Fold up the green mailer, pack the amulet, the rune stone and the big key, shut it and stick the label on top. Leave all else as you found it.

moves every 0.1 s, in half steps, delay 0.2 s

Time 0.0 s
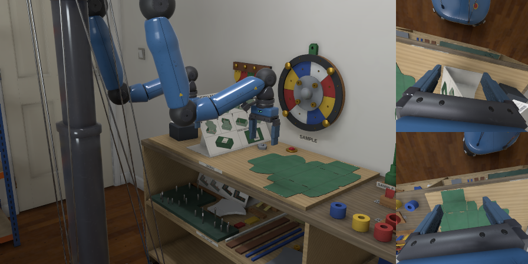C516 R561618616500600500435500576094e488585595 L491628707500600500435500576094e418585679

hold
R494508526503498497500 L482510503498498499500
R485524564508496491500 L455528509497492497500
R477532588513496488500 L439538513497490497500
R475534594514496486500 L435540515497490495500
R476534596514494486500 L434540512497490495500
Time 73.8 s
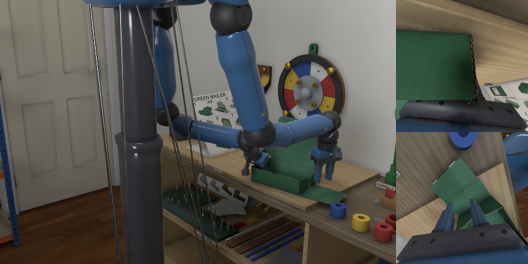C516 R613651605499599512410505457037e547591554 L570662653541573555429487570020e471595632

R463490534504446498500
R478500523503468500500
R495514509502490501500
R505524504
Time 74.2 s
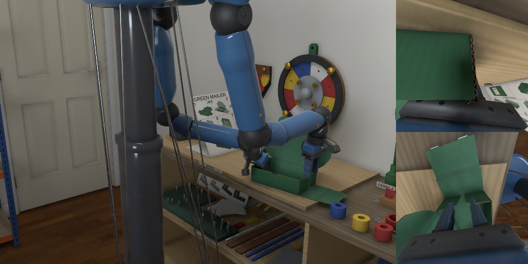C516 R604649611496599515431508428037e544592555 L570662653541573555429487570020e471595632

R503530503500500500493
R502528501499500502500
R498528496497500503493 L491530516514496496500
R495528493500502500493 L494524513512496495500
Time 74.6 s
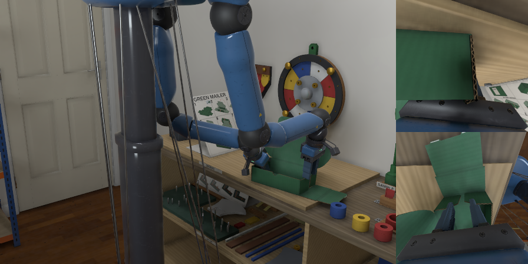C516 R605652612496599516432509427033e545591555 L570662653541573555429487570020e471595632

R498528496504502495493 L497518510510496495493
R500528497504500495493 L499512507507496495500
L502508504508498494493
L502508504510498495500
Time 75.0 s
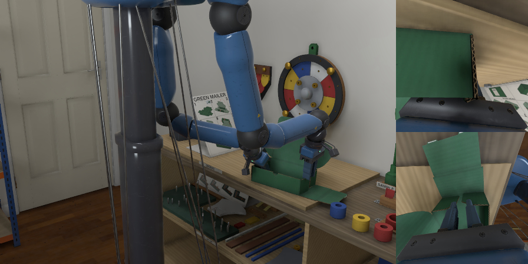C516 R604652611497599517432510427020e543592554 L570662653541574554428489569019e471595632

hold
L502510504510500498493
hold
L500514506
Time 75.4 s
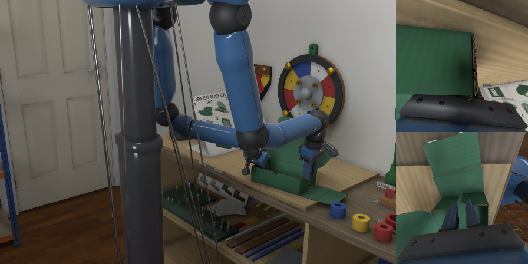C516 R604652611497599516432510427020e543592554 L570661653541573555427490568016e471595632

L499518507511502496500
L498524509511502496494
L497528510
L495534512513504498500
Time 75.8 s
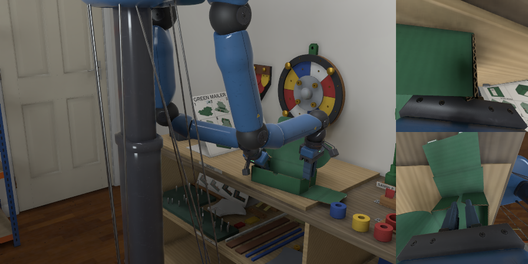C516 R604652611497599517432510427019e543592554 L570661653541572555427490567015e471595632

L493538515
L491542516513504498500
L492546519
L490548518513504498500
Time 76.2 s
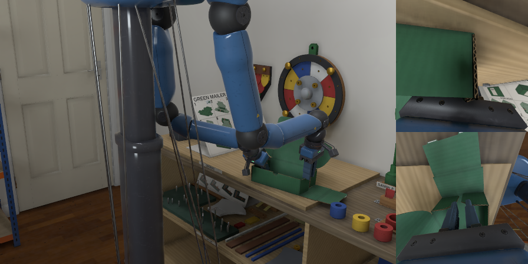C516 R604652611497598517432511427019e543592554 L570661653542572556427491567015e471595632

hold
R509506505499500502500 L509506505499500502500
hold
hold
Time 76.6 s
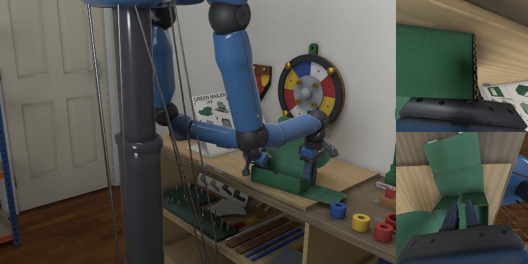C516 R604652611497599516432510427019e543592554 L570661653541573554426492567015e471595632

hold
L497504503507498501492
L497504503507498501504
R500510500 L498508506507498501500
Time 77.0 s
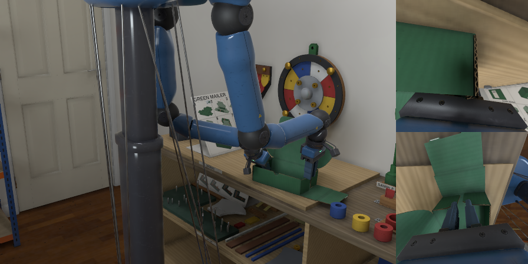C516 R605652612497599517432510427019e543592554 L571661653543573553427493568015e470595632

R500514500 L496512507
R500518500 L495514509511498499500
R500520500 L494516510
R502524501 L492518512514498496500
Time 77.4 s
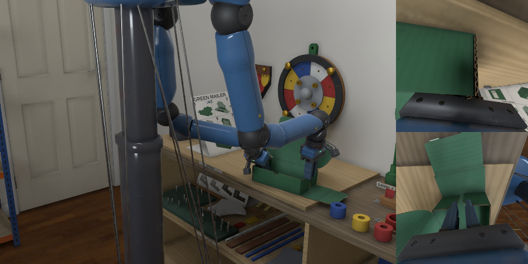C516 R605652612497599517432510427019e543592554 L571662653542573553427493568015e471595632

R502528501 L490522515515498497500
R502528501 L489526517515498497500
L487528518518498497500
L486530520
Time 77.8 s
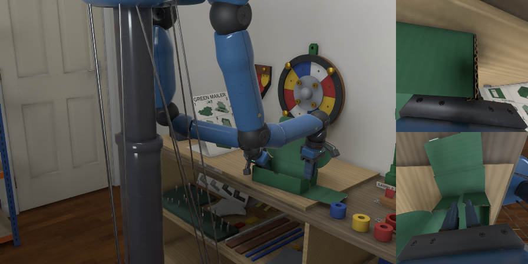C516 R605652612497599517432510427019e544591554 L571661654543572554427493568015e471595632

hold
R503528503 L486530520515496497500
hold
L486530520515496497507
L486532520
L485534521
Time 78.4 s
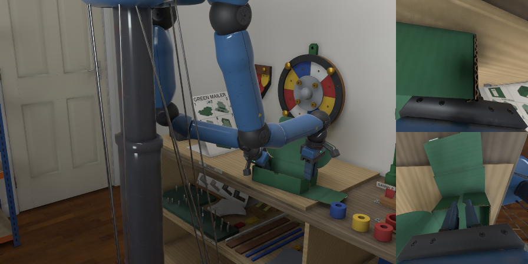C516 R605652612497599516432510427019e544591555 L571661654544572555427493568015e471595632

L485536521
L482538521
L482538521515496497507
hold
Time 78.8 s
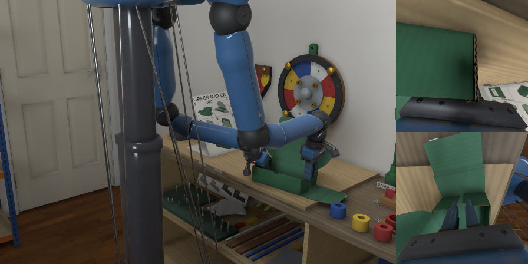C516 R605652612497599516432510427019e544591555 L571661654543571555427493568015e471595632

hold
R503502503 L483538520511496496500
R504480498501504498527 L484538518507496498500
R511478475497526500500 L486538517504496498500
R520486449496548502500 L487536515504498498500
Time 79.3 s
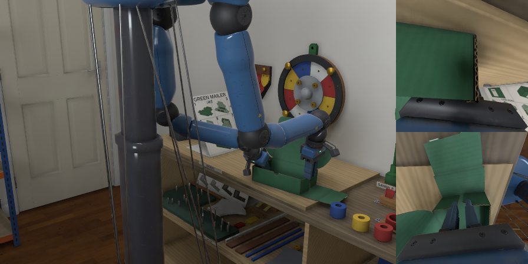C516 R605651611497599517432510428019e543592554 L571662654543572554426494567015e470595632

R525496437495556503500 L489536517505498497500
R529500441495558503500 L490536515503498497500
R536506452493558502500 L491536513500498497500
R544512461492558503500 L492536512501498498500
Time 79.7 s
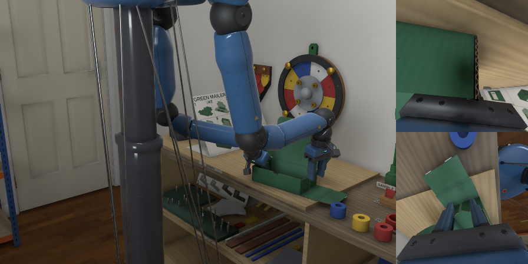C516 R609648598501599514409507460046e541593550 L571662653543575551426497567015e470595632

R553518472493558505500
R558522481495558503500
R564526489493558502500 L493532515507498495500
R569528493493558502500
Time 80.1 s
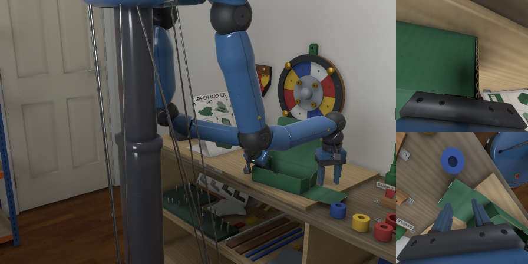C516 R620651591503600508400503504046e547591551 L571663653542576549426498567014e470595632

R569530493495558503500
R568530495495558503500
R568528495492558503500
R563526494493552502500
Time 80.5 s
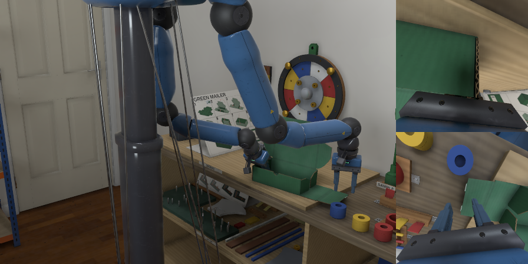C516 R634658588503600502412502547046e561586556 L571663653543576548426499567014e470595632

R539518497496532502500
hold
R503502503
hold
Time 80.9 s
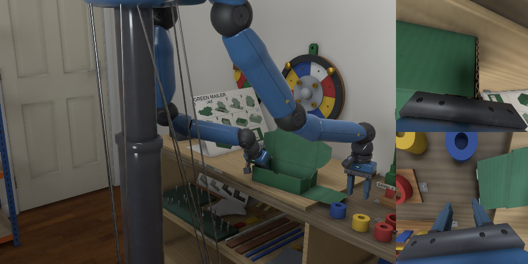C516 R643661587502600498426502568046e572579559 L571663653543576548426499567014e470595632

R502504504500500500500 L493530515508500497507
hold
hold
R503502503 L494530513
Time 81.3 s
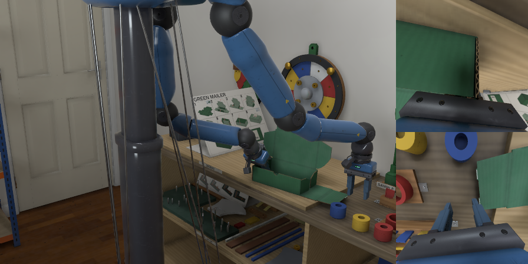C516 R643661587502600498426502568046e571579559 L571663653543576548426499567014e470595632

hold
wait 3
R503502503e496512499 Le496508502
Re493524496 Le492520501
R502502504e491534498 Le489528501
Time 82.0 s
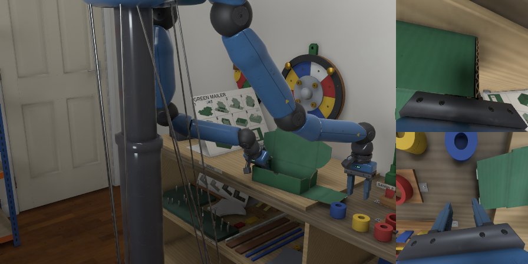C516 R643661587502600498426502567046e571580559 L571663653543576548426499567014e470596632

Re491538498 Le489532501
Re493538496 Le489534501
Re494534498 Le489532501
R502504501e497528497 Le492524501
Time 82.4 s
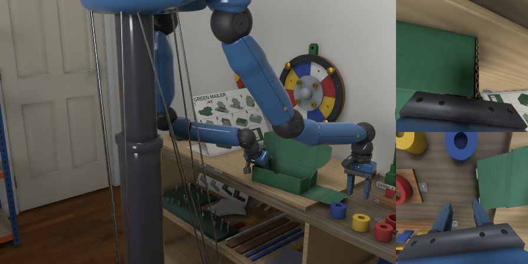C516 R643661587502600498426502567046e569588558 L571663653542577548426499567014e468602633

Re498518499
R503504503
hold
hold
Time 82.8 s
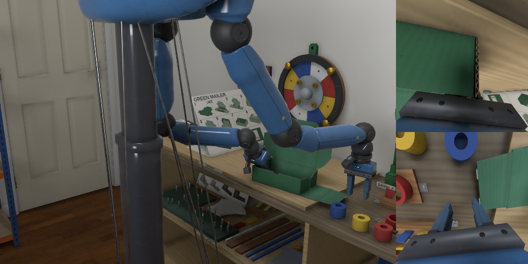C516 R643661587502600498426502567046e569592558 L571663653542577548426499567014e467606633

hold
R502520510 L494530513510498495490
R501538514
R498538512
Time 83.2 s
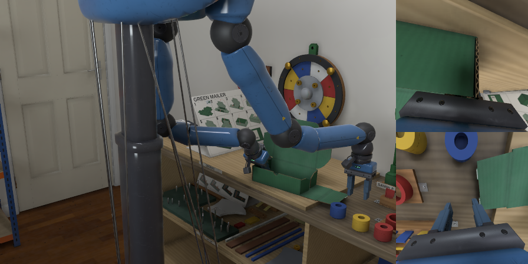C516 R643661587502600499426502567046e569592558 L571663653543577548426499567014e468606633

R499528507
R499514507
R498504509502500501500
R496502507
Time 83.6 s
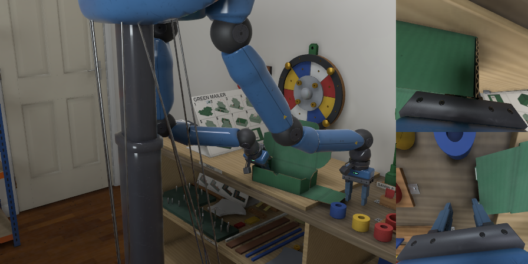C516 R642668589502600498426502567046e570591559 L571663653543577548426499567013e467606633

R495500509
R494490508
R492478509502500504500
R486470514514498517500
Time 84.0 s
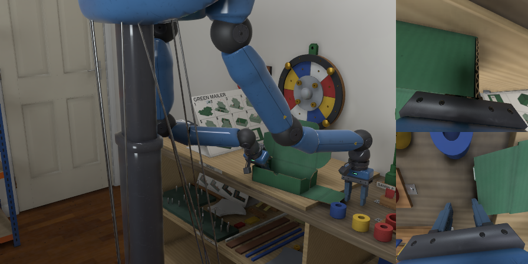C516 R642667590502600499426502568045e569591559 L571663653542577548426499567013e468606633

R479468522528498532500
R472472526536500544500
R466480531541500548500
R459496539534498540500
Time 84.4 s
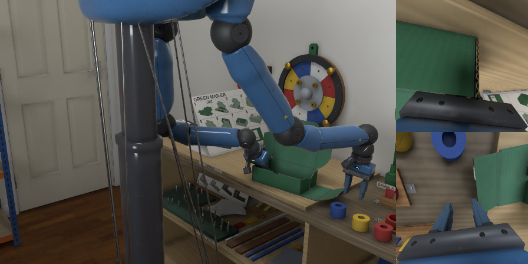C516 R639660592487598513427482566045e575588557 L571663653542577548426499567013e468606633

R458510540524498528500
R474510528514500514500
R491506513
hold
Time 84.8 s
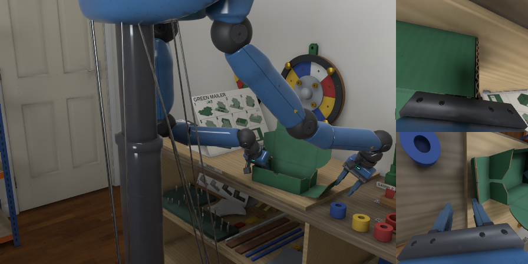C516 R631659599463587533436450558045e581584557 L571663653542577548425499567013e468606633

R498504506
hold
hold
hold
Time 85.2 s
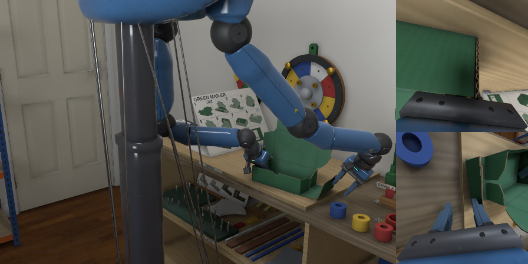C516 R630659600462586535436448557046e581584557 L571663653542577548425499567013e468606633

R494496510515510495500
R486488517533522486500
R478484520541528483500
R474480525547532485500
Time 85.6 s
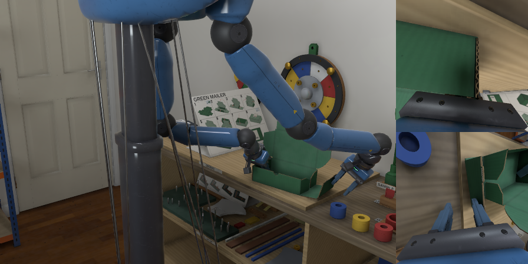C516 R629658601467583544438446556046e572591553 L571663653542577548425499566013e467606633

R468482531552536489500
R459490539552540492500
R451492542542534491500
R450482544518520489500
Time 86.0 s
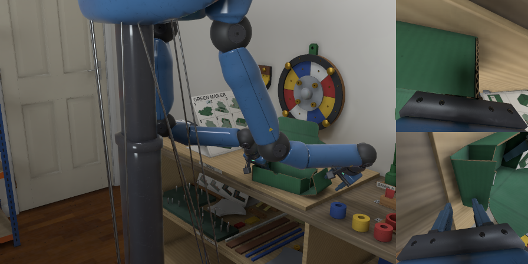C516 R623654606491564577445433550046e548603545 L571663653542577548426499567013e467606633

R454480545495506485500
R457488545478498476500
R462502539466496469500
R473512529461498462500
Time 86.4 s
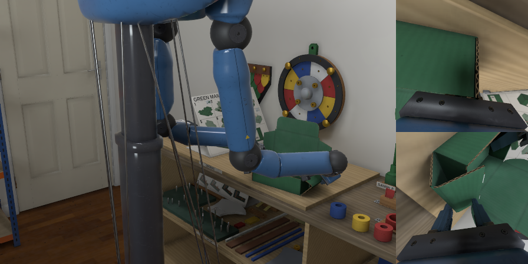C516 R612650615507557582444435551047e532606542 L571663653542577548425499567013e468606633

R485520521458500457500
R494528513456500452500
R500536506455498451500
R507542498455498451500
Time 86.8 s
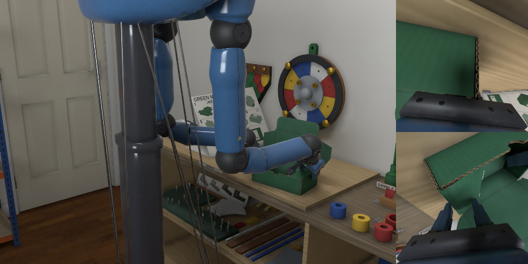C516 R606652620528574561429473565047e524606539 L571663653542577548425499567013e468606633

R514534496463500460460
R515520497481500479460
R515514497494500495460
R513512498500500503490
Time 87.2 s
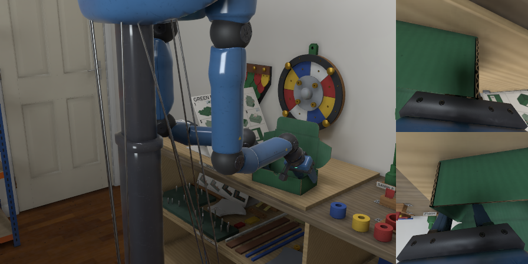C516 R607658619552575540427516566046e523606538 L571663653542577548425499567013e468606633

R508512499502500504490
R507514501503502505490
R502516504506502505492
R507504504509500505477
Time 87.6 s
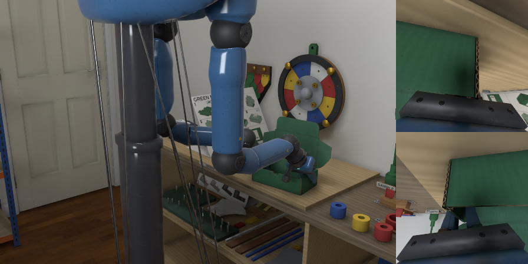C516 R609659618550575542426513566024e523606539 L570663653542577549425499566013e468606633

R502504504510500506500
R502504504507502501500
R503504503504502498500
R503504503503502497500
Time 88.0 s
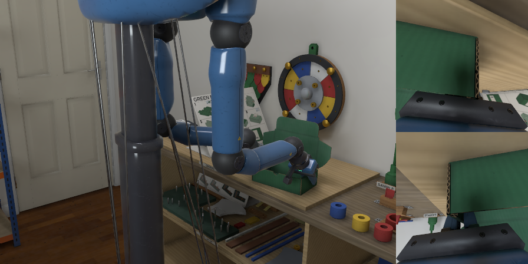C516 R610659618546575548425504566013e523606539 L570663653542577549425499566013e468606633

hold
hold
R509512502501500490505 L497530513508502497505
R510518503500500484500 L497528513508500497526
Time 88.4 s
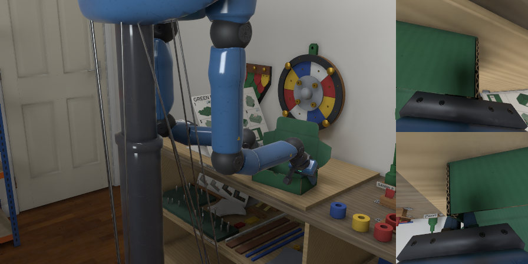C516 R610659618546574549425503566013e523606538 L570663653542577549425499566013e468606633

R512524502499500486500 L495514512
R510530501499502492500 L495498512
R510534501498502496505 L497496510
R509540502497502497500 L499498504507502495500
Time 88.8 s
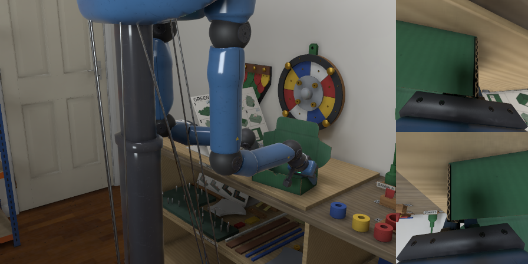C516 R610659618551570550425507566015e521606537 L570662654541576550425498566033e467606633

R507538501497502497505 L489482485
R507540501 L476460469
R507540501 L468450460
L467446461497500500508
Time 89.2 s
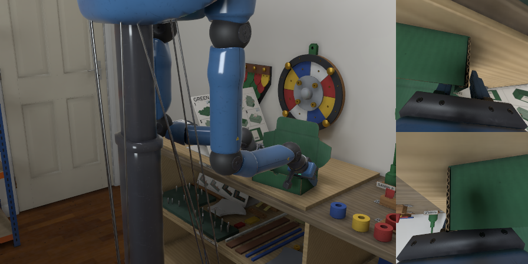C516 R610661618551570550425508566015e522606538 L566657650543574552425498566039e463606634

R507538501500502497500 L470444474489490501500
L473446488479480500500
L480452502467470498500
L485458511459462499500
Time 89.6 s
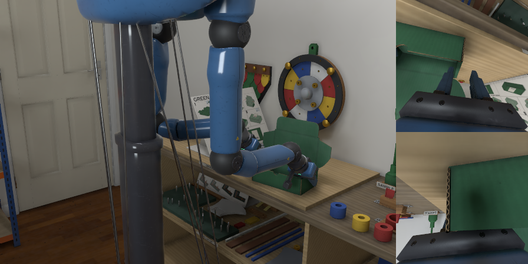C516 R610661618551570550425508566015e522606538 L557644644540578549421503561047e457605636

L491462516456458499500
L497466519457458498500
L505470522457460498500
L512472526456460499500
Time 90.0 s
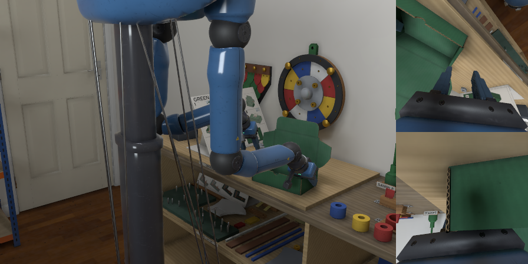C516 R610661618551570550425508566015e522606538 L553635646530590532407520530047e461606633

L521476528457460501500
L528478529459460499500
L532482533457460498500
L535482533457460498500
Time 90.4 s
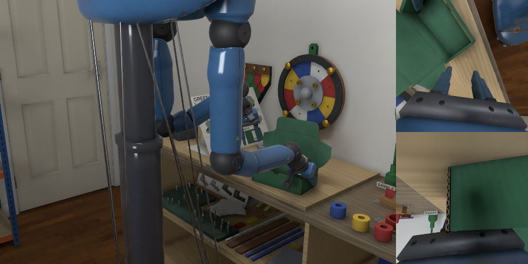C516 R610661618551570550425508566015e522606538 L556628651525596509404526493047e472606633

L537482534457460498500
L537482534459460496500
L537482534459460496500
L538482532457460498500
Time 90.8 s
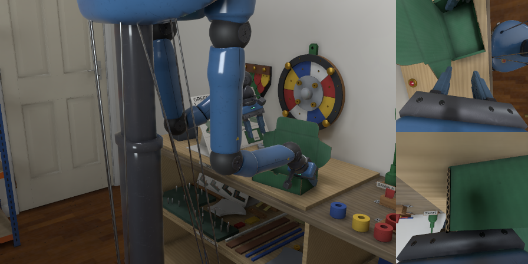C516 R610661618551570550425508566015e522606538 L563623658529595486412520456047e482605638

L538484532456460499500
L535484530460464500500
L523492519476478501500
L512500510492492501500
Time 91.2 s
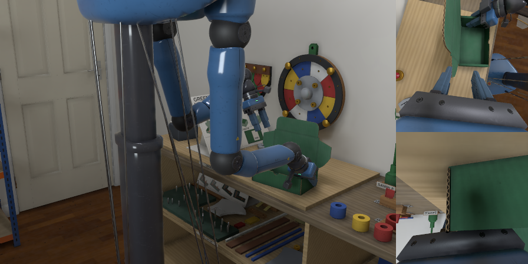C516 R610661618551570550425508566015e522606538 L569619664537586466430502429047e489603645

L507504504
hold
hold
hold
hold
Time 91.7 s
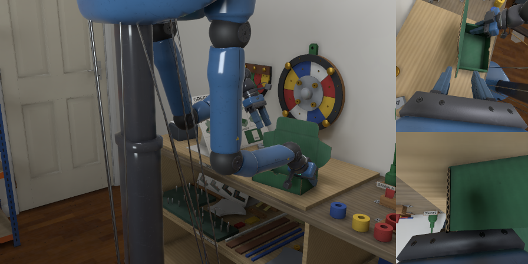C516 R610661618551570549425508566015e522606538 L570618665538585464433499426047e489603646

hold
L509508505
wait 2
R507514501500502497524 L531522495492500491500
R507496501 L555540484484498481500
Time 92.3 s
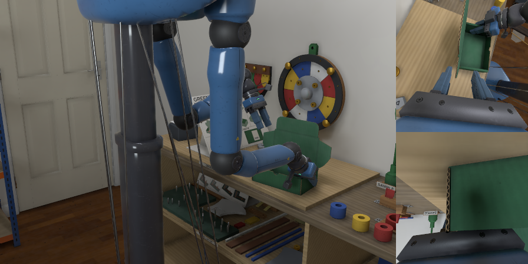C516 R610661618551570549425508566015e522606538 L570619665538585464432499426047e489603646

R509490502 L557544480483498483500
R504488498 L545538478487498484500
R483472483 L532534478493498489500
R465454467 L521530478498500496460
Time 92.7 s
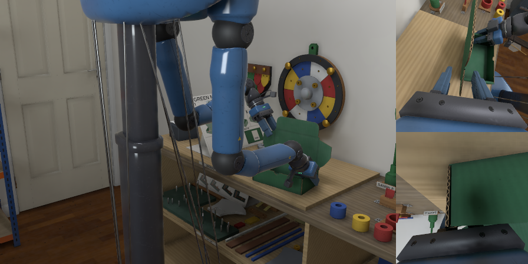C516 R612660619551570549426508566038e522606537 L582628661548576456433499426047e488604645

R458444459501500498500 L513518485500500500460
R463442460502502501511 L505508494500498500460
R484444476501514514500 L500504497
R505446494501528527500 L494502495
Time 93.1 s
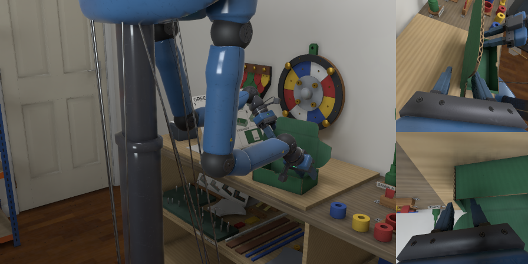C516 R603648610552570549426508567050e512605529 L585632658550574455434499425047e488603644

R519448508499536536500 L492500494500500500465
R527452515500540540500 L494502492
R530454517499542541500 L495502493
R528452516499542541500
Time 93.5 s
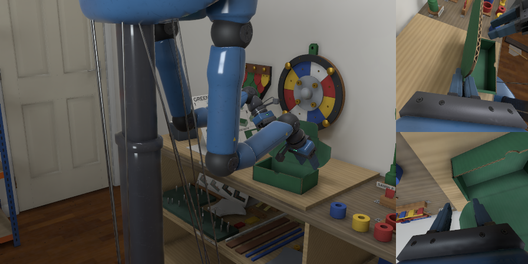C516 R606637611544582537445492583050e522606537 L584632657550574456434500425007e487604643

R528452516499542541500
R528454516501542543500
R528456516501540543500
R530460517500540540500
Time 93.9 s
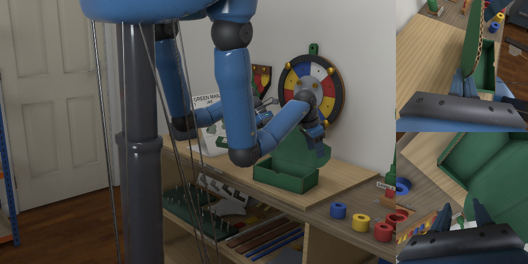C516 R612626615526593525480480596050e540604553 L583632656550574456434500425007e486604642

R533468520506542534500
R536478520511544530500
R537488521512542532500
R540496524510542535500
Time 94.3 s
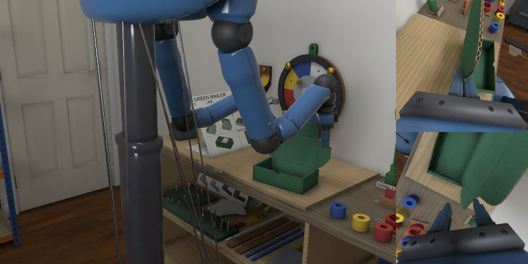C516 R620619619508597524517475595050e556597563 L583632656550574456434500425007e486604642

R545506525505542541500
R546512526500538547500
R540518524495532546500
R533522520492528543500
